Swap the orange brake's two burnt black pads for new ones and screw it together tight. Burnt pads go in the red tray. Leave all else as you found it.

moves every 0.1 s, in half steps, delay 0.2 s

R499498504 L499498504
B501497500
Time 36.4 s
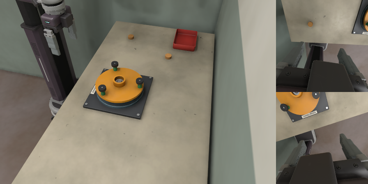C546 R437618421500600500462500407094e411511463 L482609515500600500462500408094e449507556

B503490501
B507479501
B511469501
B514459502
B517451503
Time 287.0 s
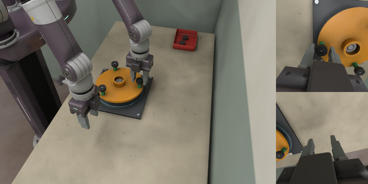C546 R462653363500600500464499407046e430538387 L503661420500600500404500526041e466559458

L498498501500384500500
L499498502500386500500
L499498502500384500500
L499498504500384500500
L499498504500384500500
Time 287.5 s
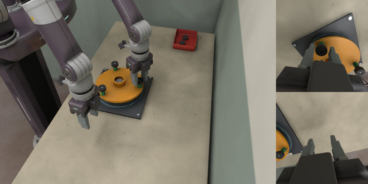C546 R462653363500600500464499407046e430538387 L503661419500600500422500438041e466559458

L499498504498384499500
L499498502498386499500
L498498501500384500500
L498498501500386500500
L499498502500384500500
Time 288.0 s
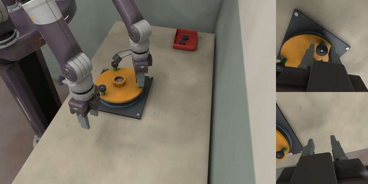C546 R462653363500600500464499407046e430538387 L503661419500600500525500403041e466559458

L499498504500384500500
L499498504500386500500
L499498502498386499500
L499498502498384499500
L498498501500384500500
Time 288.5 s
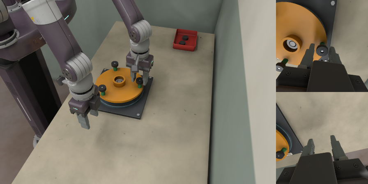C546 R462653363500600500464499407046e430538387 L503661420499600500596501473041e466559458

L497498503500392500500
L499498504500432500500
L499498504500472500500
hold
hold
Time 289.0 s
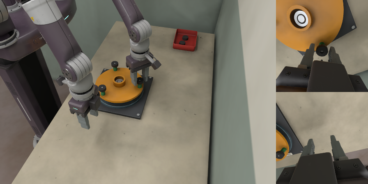C546 R462653363500600500464500407046e430538387 L503661420500600500586500551041e466559458

L498498501500548500460
L499498502500594500500
L498498501500614500500
L498498501500616500500
L498498501500614500500
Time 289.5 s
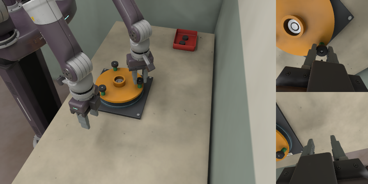C546 R463653364500600500464499407046e430538387 L503661420500600500599500513030e466559458

L498498501500616500500
L496498501500616500500
L496498501500616500500
L496498501500616500500
L496498501500614500500
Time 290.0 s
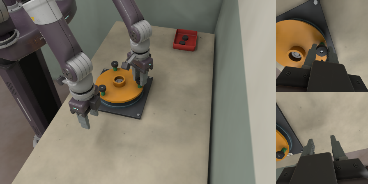C546 R463653363500600500464499407046e430538387 L503661420500600500561500421030e466559458

L495498503500616500500
L495498503500616500500
L495498503500616500500
L495498503500614500500
L495498503500616500500
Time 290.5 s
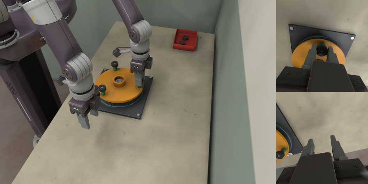C546 R463653363500600500464499407046e430538387 L503661419500600500463500407030e466559458

L495498503500614500500
L495498503500616500500
L497498503500614500500
L497498503500616500500
L497498503500616500500
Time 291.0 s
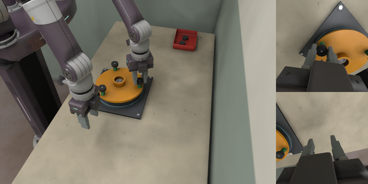C546 R463653363500600500464499407046e430538387 L503661419500600500401500485030e466559458

L497498503500616500500
L497498503500616500500
L497496503500616500500
L497496503500614500500
L499496504500614500500
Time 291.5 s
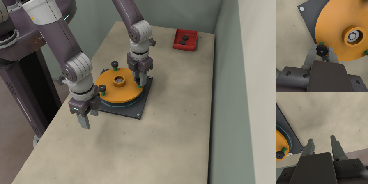C546 R462653363500600500464499407046e430538387 L503661419500600500430500571030e466559458

L499496504500616500500
L499496504501616498500
L499496502501608498500
L499496502500570500500
L498496501500528500500
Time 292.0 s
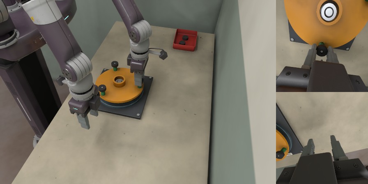C546 R462653363500600500464500407046e430538387 L503661419500600500535500594030e466559458

hold
hold
L498496501500454500510
L498496501500408500500
L499498504500386500500
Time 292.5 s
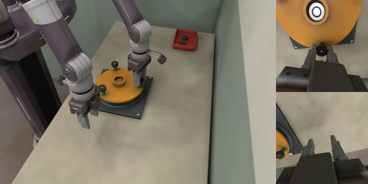C546 R463653363500600500464499407046e430538387 L503661420500600500552500585033e466559458

L499500504500384500500
L499500504500384500500
L499498502500386500500
L499498502500386500500
L497498503500384500500
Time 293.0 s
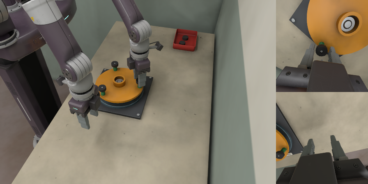C546 R462653363500600500464499407046e430538387 L503661419500600500464500593040e466559458

L497498503500384500500
L499498502500386500500
L499498502500386500500
L499498504500384500500
L497498503500384500500
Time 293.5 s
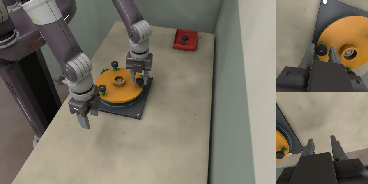C546 R462653363500600500464499407046e430538387 L503661419500600500400500507040e466559458

L498498501500384500500
L499498502498384499500
L499498502498386499500
L499498504499386502500
L499498504499384502500
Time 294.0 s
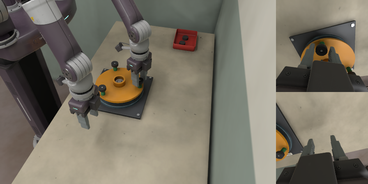C546 R462653363500600500464500407046e430538387 L503661419500600500444500417040e466559458

L499498502500384500500
L498498501501386498500
L498498501500386500500
L499498502498386499500
L499498502498384499500
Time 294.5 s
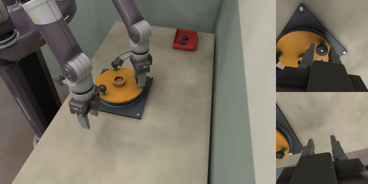C546 R462653363500600500464499407046e430538387 L503661419500600501543501410040e466560458

L499498504500386500500
L499498504500384500500
L499498502500384500500
L498498501500386500500
L498498501500394500500
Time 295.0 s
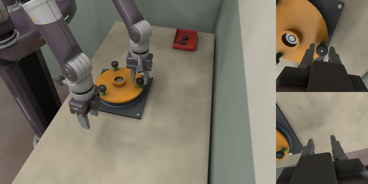C546 R462653363500600500464499407046e430538387 L503661419500600500600500492040e466560458

L499498504501432498500
hold
L498498501500496500500
L498498501
hold
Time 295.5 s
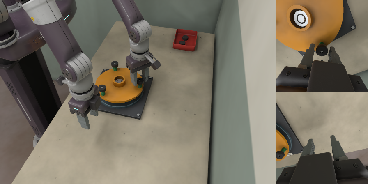C546 R462653363500600500464499407046e430538387 L503661420500600500586500551040e466559458

L499498504500508500460
L499498504500546500500
L498498501500588500500
L498498501500610500500
L498498501500614500500
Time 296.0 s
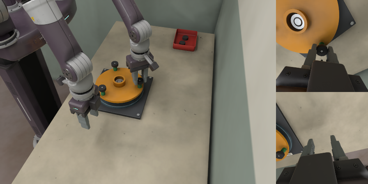C546 R463653363500600500464499407046e430538387 L503661420500600500595500532030e466559458

L498498501500616500500
L498498501500616500500
L498498501500616500500
L498498501500616500500
L495498503499614502500
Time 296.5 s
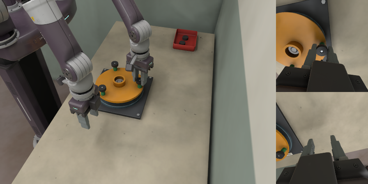C546 R463653364500600500464499407046e430538387 L503661420500600500575500434030e466559458

L495498503500616500500
L495498503500616500500
L495496503500616500500
L495496503502616501500
L495496503502616501500
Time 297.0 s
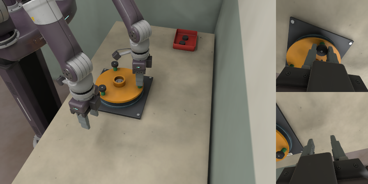C546 R463653363500600500464499407046e430538387 L503661419500600500482500402030e466559458

L497496503502614501500
L497496503502616501500
L497496503500618500500
L497496503500618500500
L497496503500618500500
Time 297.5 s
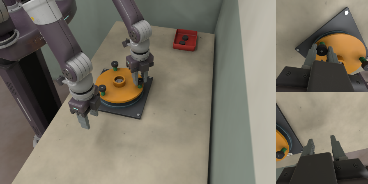C546 R462653363500600500464499407046e430538387 L503661419500600500411500455030e466559458

L497496503500618500500
L497496503500618500500
L497496503500620500500
L497496503500620500500
L497496503500620500500
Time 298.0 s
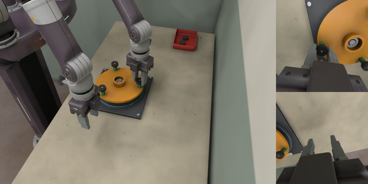C546 R463653363500600500464499407046e430538387 L503661419500600500422500562032e466559458

L497498503500616500500
L497498503500618500500
L499498502500618500500
L499498502500610500500
L499498502500572500500
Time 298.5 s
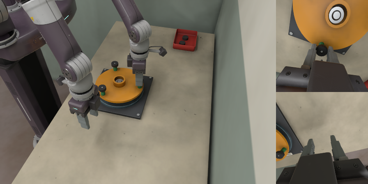C546 R462653363500600500464499407046e430538387 L503661420500600500515500599032e466559458

hold
hold
hold
L499498502498504499516
hold
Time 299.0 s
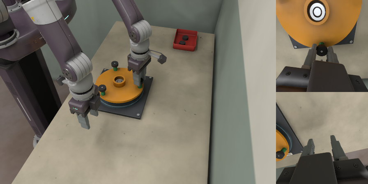C546 R462653363500600500464499407046e430538387 L503661420500600501553500585030e466560458

hold
hold
R501494519500490500500 L497480503
R502490546500476500500 L498448501
R504486574501466498500 L482434518500492500500
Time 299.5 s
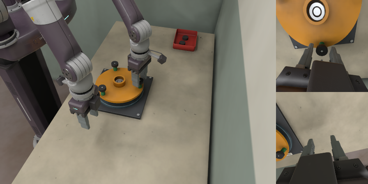C546 R462653363500600500464500407046e430538387 L503661419500600500554500584046e466559458

R506484597501462498500 L456442546500478500500
R506484610500460500500 L432462570500466500500
R508488612500462500500 L419482581502462501500
R509494608502462501500 L417498580501460502500
R507500606502462501500 L419506579501460502500
